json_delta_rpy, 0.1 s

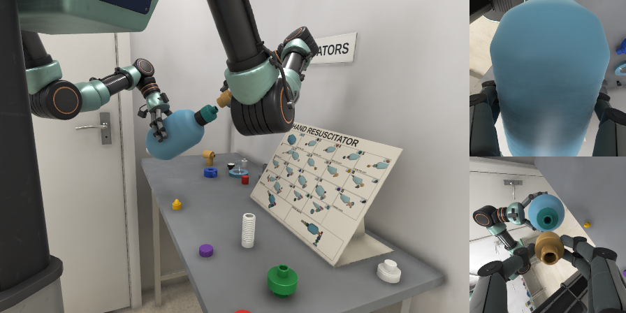R 466 -110 350, -9 81 -59, -2 -59 -81, 32, tips 0 -24 144, 12 26 146, -12 25 146. L 476 94 213, -2 -57 -82, 100 7 -7, 117, tips 0 67 146, 12 -67 147, -12 -67 147. Base. Camera -306 -484 396, 88 40 -25, 42 -91 4

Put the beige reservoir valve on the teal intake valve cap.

{"right": {"position": {"x": 7.2, "y": 4.4, "z": -4.3}, "grip": 0.14}, "left": {"grip": 0.81}}
